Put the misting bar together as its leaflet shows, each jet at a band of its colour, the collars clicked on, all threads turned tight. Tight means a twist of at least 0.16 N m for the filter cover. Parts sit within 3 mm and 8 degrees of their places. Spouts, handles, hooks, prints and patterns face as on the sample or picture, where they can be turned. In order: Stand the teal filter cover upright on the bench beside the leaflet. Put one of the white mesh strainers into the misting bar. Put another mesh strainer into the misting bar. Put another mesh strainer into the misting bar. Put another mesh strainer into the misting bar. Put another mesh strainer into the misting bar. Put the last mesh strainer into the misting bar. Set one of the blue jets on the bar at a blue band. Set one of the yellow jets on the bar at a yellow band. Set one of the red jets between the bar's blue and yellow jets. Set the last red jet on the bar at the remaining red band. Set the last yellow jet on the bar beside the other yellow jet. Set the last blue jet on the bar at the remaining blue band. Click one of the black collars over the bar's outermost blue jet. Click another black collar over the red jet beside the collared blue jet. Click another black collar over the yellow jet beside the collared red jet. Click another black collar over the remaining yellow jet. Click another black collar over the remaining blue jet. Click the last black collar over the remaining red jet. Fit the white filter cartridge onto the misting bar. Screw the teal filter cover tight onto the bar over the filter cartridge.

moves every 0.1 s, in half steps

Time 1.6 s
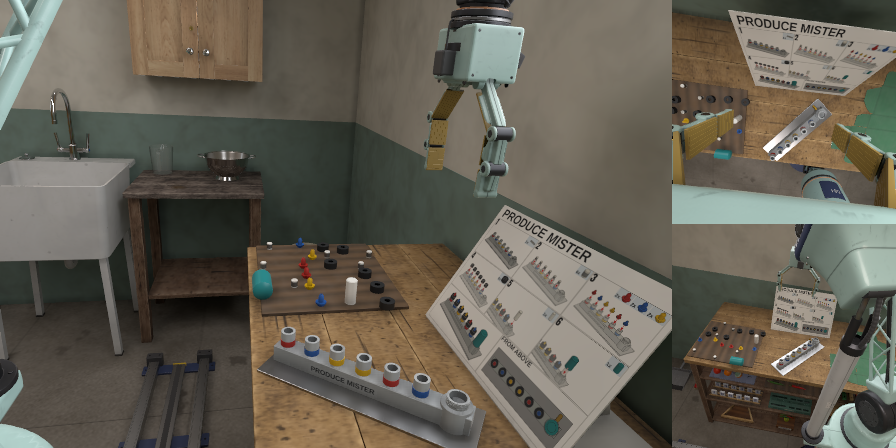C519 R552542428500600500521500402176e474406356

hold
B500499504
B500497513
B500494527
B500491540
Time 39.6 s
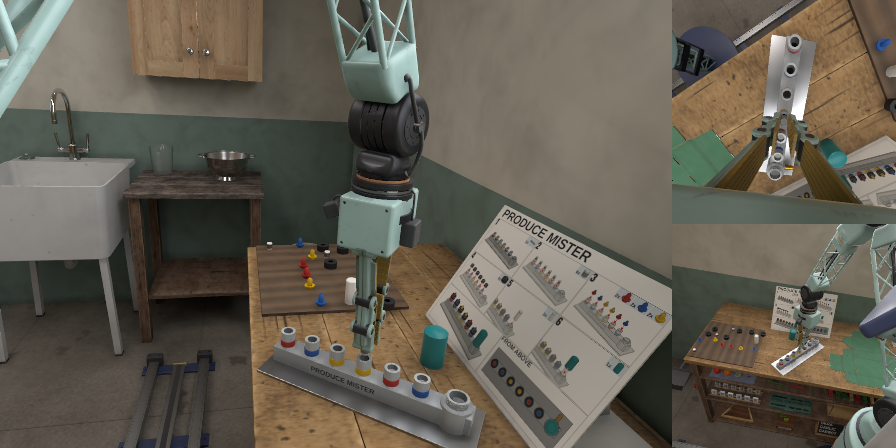C519 R517601401500600500545500589015e479414357

hold
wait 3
R498506499
R498514499
R500518500
R500518500
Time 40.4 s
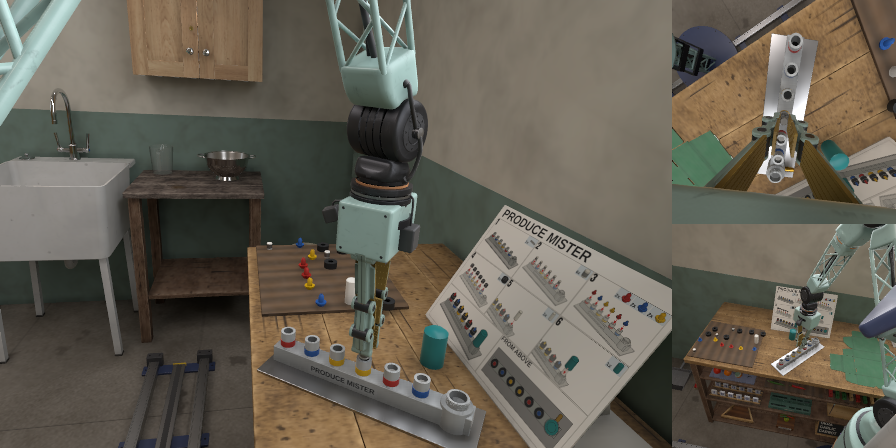C519 R517604401500600500545500589015e480416358

R500518500
R500516500500500500510
R500510500500500500508
hold
hold
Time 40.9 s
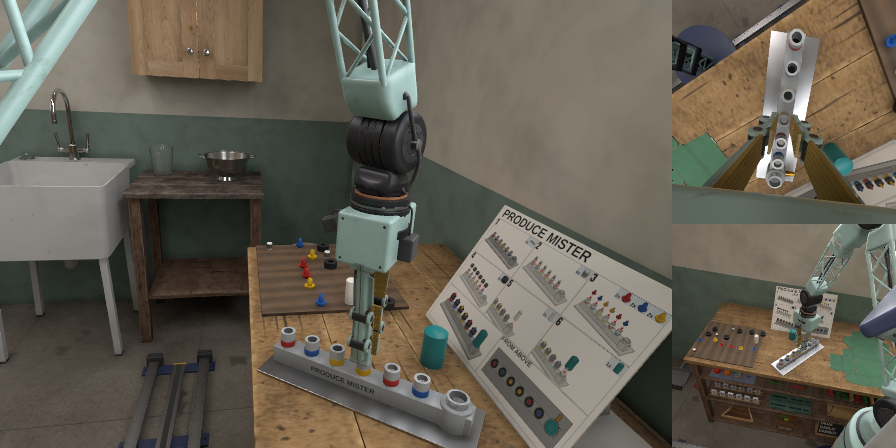C519 R517607401500600500545500589025e482418360

hold
hold
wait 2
R501492507
R501486516
R502482537500504500500
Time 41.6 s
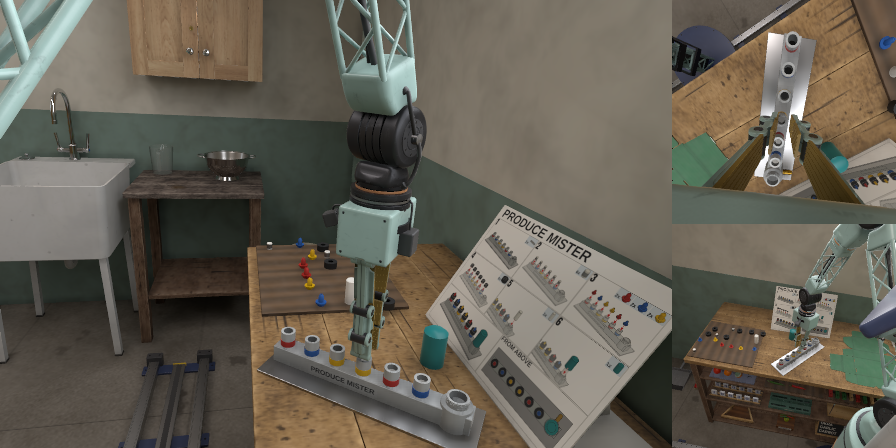C519 R517605404500600500545500589023e481417360

R503482562500506500507
R504484587500510500500
R505486600500514500500
R507492608500514500500
R507496610503514499500
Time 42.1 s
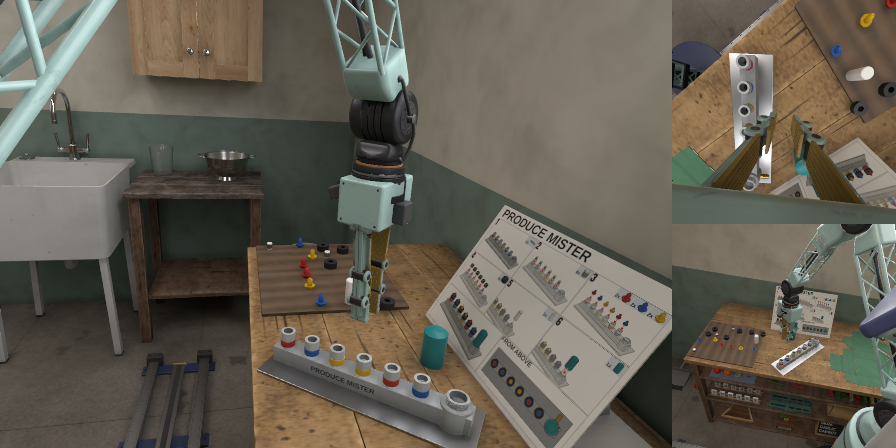C519 R518601428500600498554501584030e478421370

R507500610504514500500
R507500610504514500500
R507502610504514500500
R507504610504514500500
R507506610505514498500
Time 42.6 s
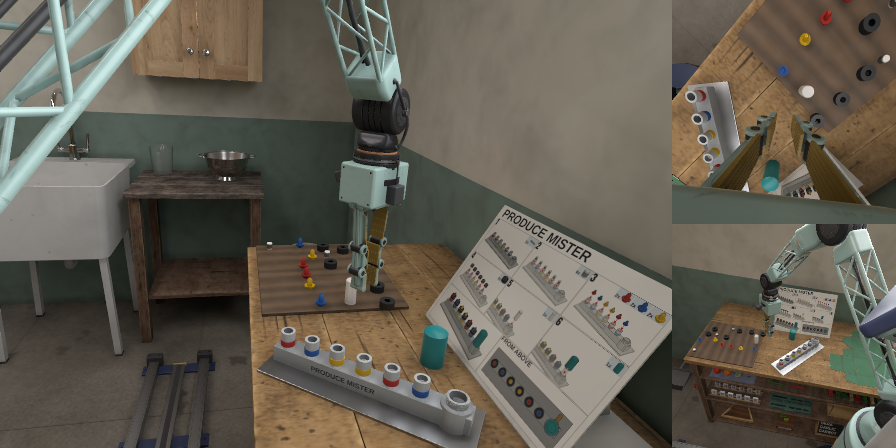C519 R519601457499600498565502576030e478432385

R507510608504514497500
R505510609503514499500
R507512610504514500500
R507514608505514498500
R507516608505514498500
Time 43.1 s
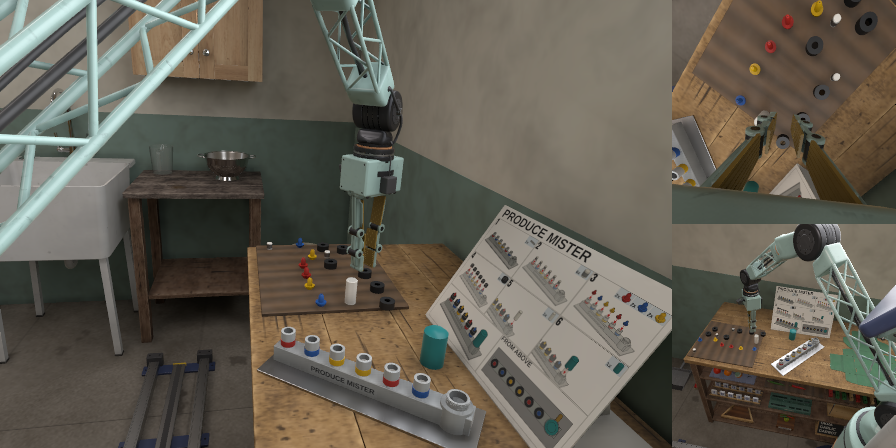C519 R521604486500600498575502567030e478448402

R507518608505514498500
R508522606505514498500
R505524600505514498500
R505528594505512498500
R505528576505510498500
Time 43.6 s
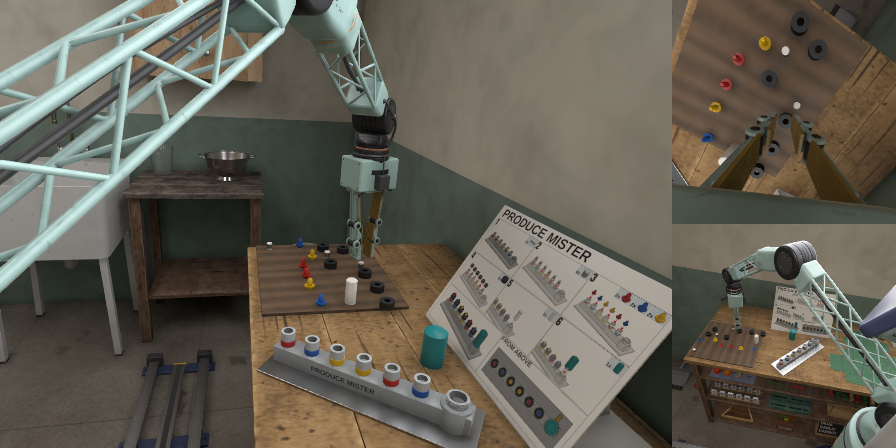C519 R522609513500600498582501557030e479469417

R505526558505506498500
R504520538
R503514521
R503506508504500500500
hold
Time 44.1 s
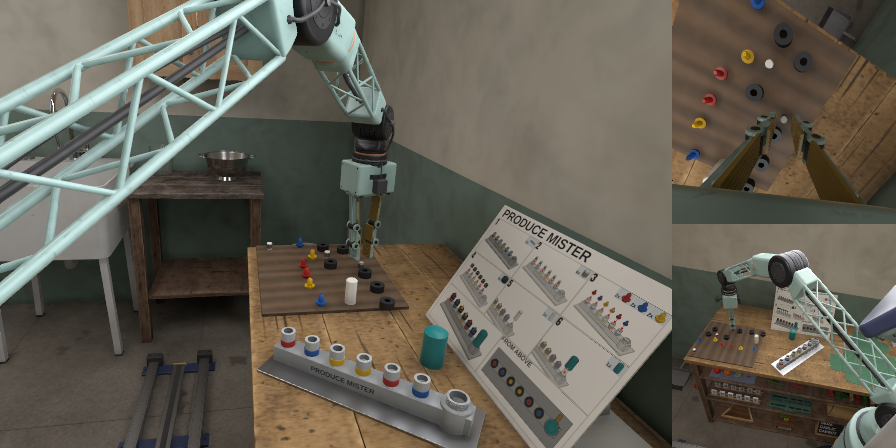C519 R522613520500600499583500555030e479478423

hold
R500500500
R500502500
R500512500
R501520498
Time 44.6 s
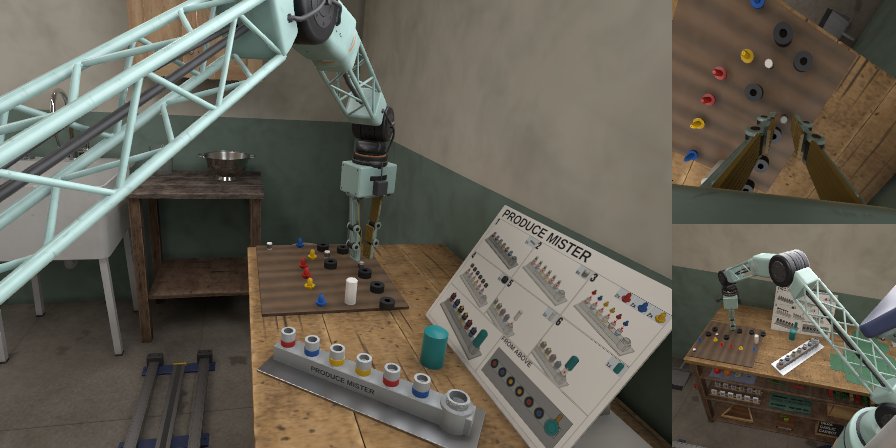C519 R522615520500600500583500555030e479478423

R501522498
R500516500
R500510500
hold
R500500500
R500498500500500500482
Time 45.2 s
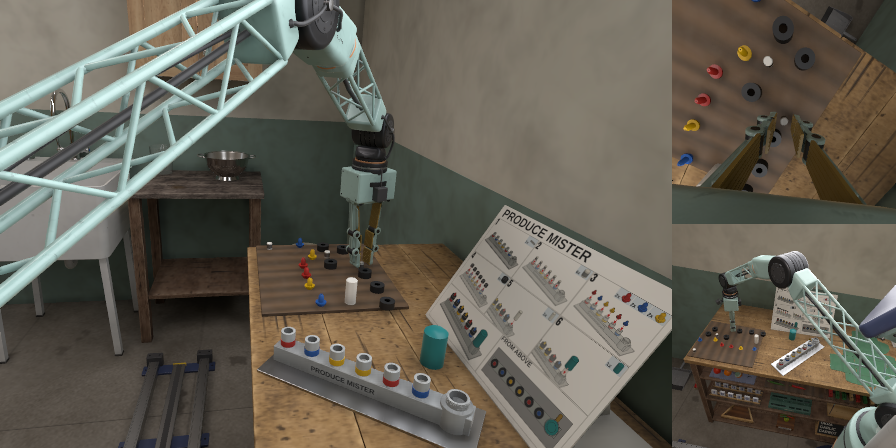C519 R522618520500600500583500555030e480479423

R500500500
R500502500
hold
hold
hold
hold
R500500500500500500496
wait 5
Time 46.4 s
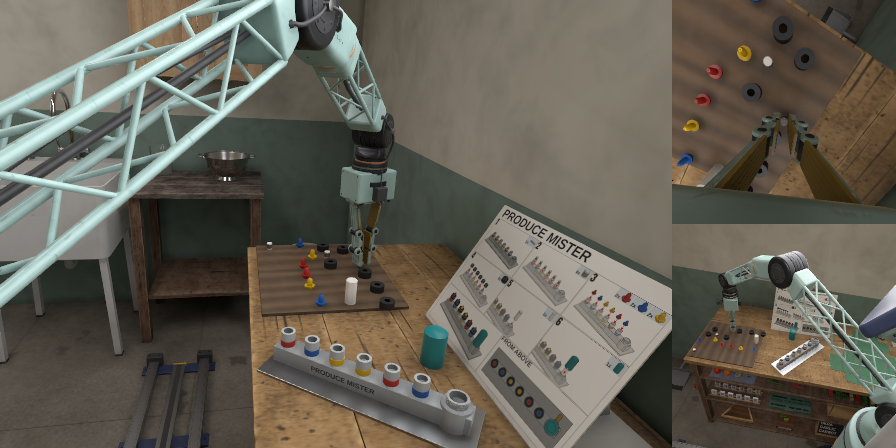C519 R522618520500600500583500555015e480480423

R499486497
R499472493
R495452469500496500500
R491444440500490500500
R485446413500486500500
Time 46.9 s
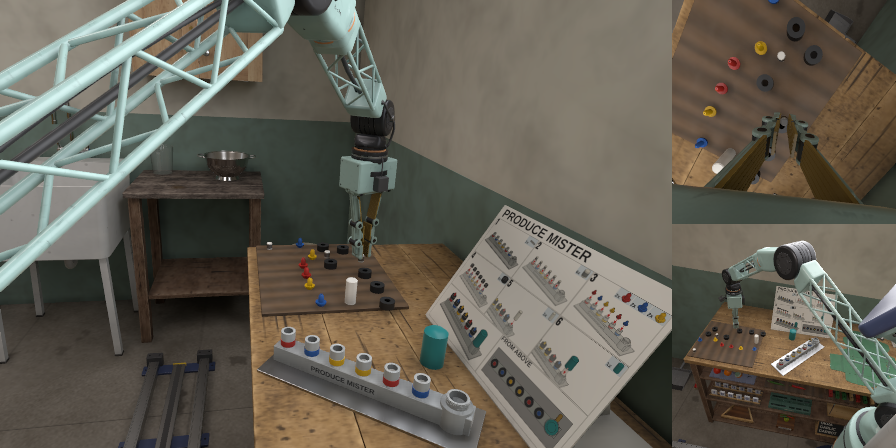C519 R521608511501600502580498559015e478469418

R482456396497486501500
R483468389495486502500
R482474387495484502500
R482480387494484504500
R482484387494486504500
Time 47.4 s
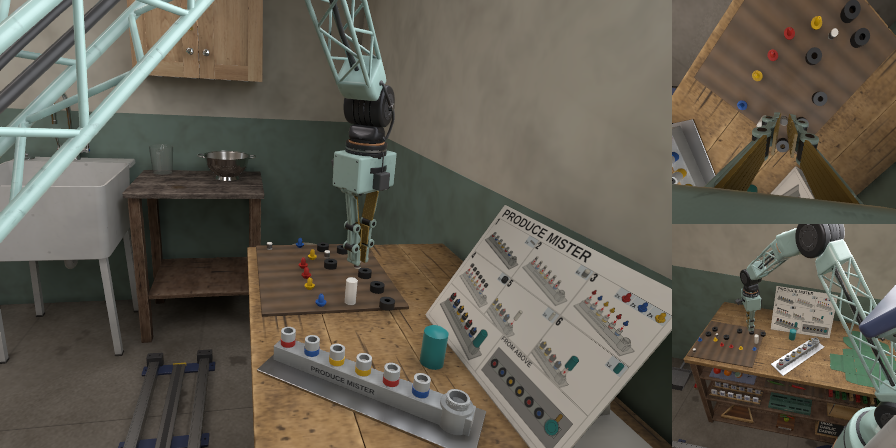C519 R517601481501600503571498570015e475443399

R483486385495486502500
R483490385495484502500
R481492384495484502500
R481496384495484502500
R481496384495484502500
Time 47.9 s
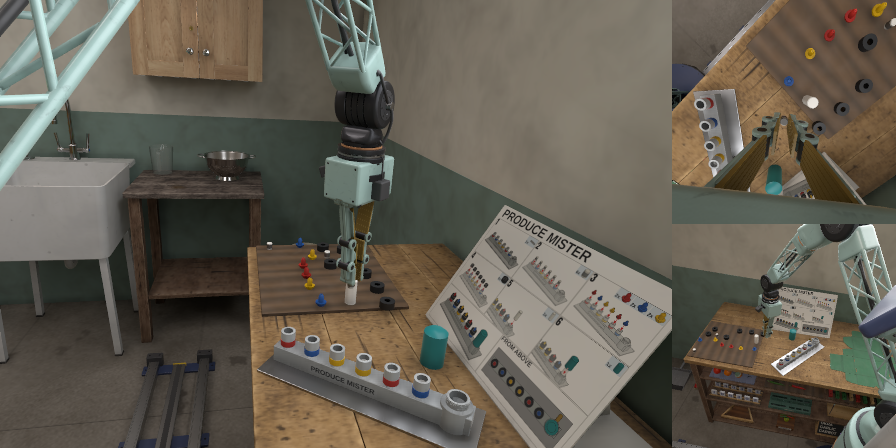C519 R512598451501600503561497579015e473427382

R483498385495484502500
R483502385493484501500
R483504385493486501500
R483506389495486502500
R484508396495486502500
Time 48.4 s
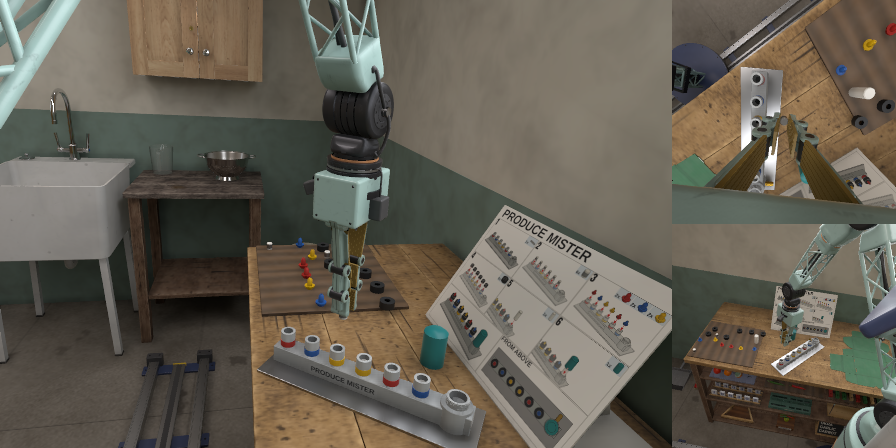C519 R508599421500600502549498587015e471417366

R488510414496488500500
R490512433496492500500
R492510456
R495508473
R499504488
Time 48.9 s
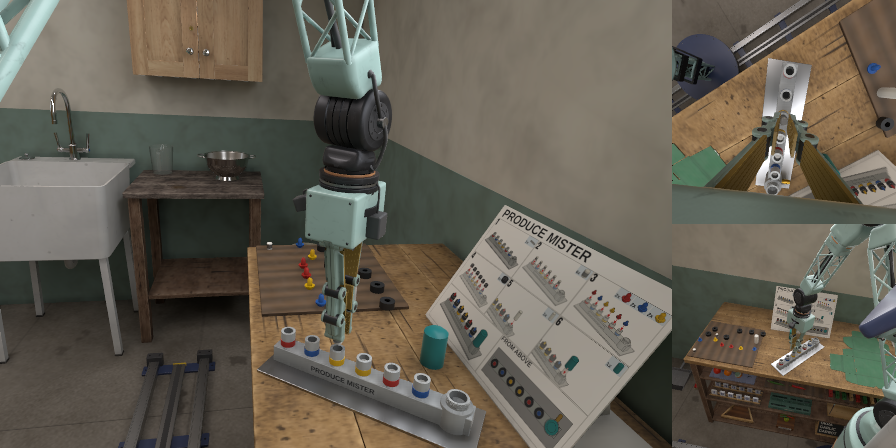C519 R506601407500600501545499589015e472413360

hold
hold
hold
R500506500
R500514500
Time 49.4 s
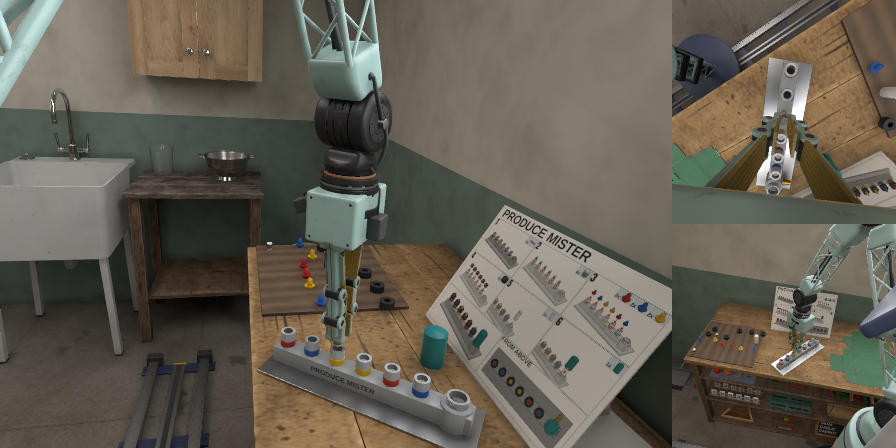C519 R506602407500600500545500589015e472414361

R500518500
R500518500
R500518500
R500518500500500500510
R500510500500500500508
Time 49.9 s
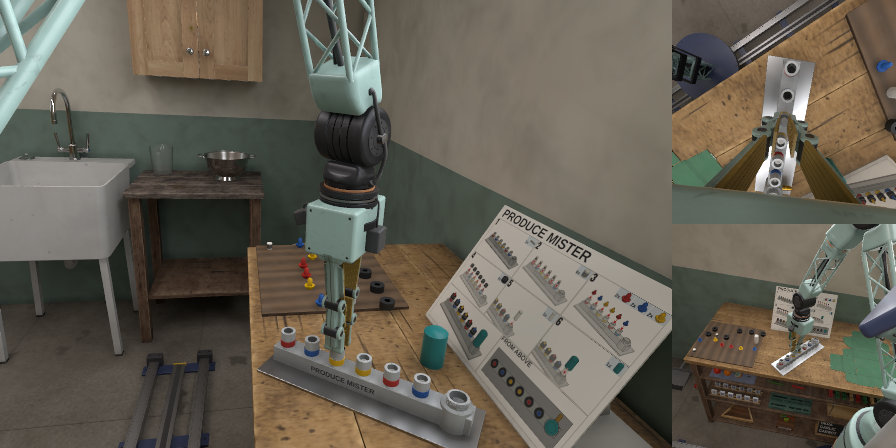C519 R506607407500600500545500589015e475417364

R500502500
hold
hold
hold
R498492504
R496486513500500500507
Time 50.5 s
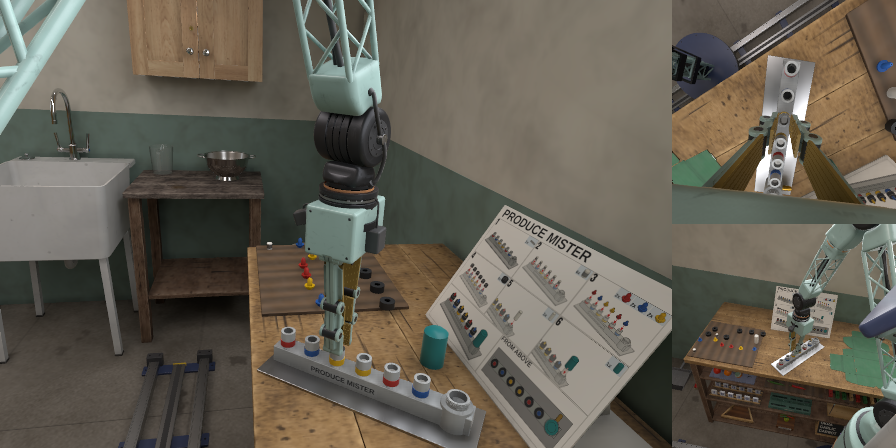C519 R506606407500600500545500589023e474416364

R487486536
R478492563
R471496586
R465498599
R464502605
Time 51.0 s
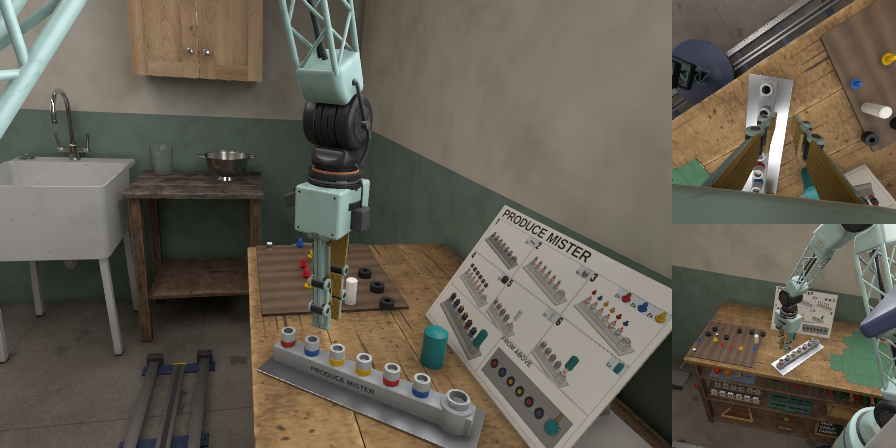C519 R499604425501600499545500589030e468419372

R464506607
R464506607
R462506606
R464506607
R464508607
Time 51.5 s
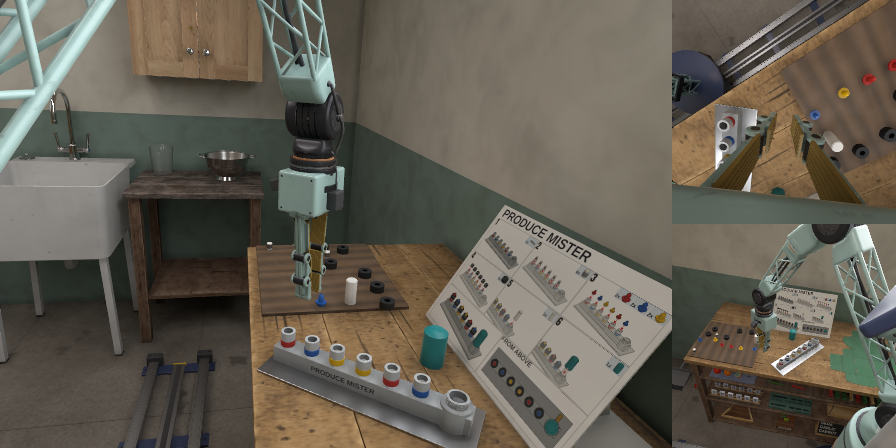C519 R489605453501600498545501589030e461427387

R464508607
R464508605
R464510605
R464510607
R464510607
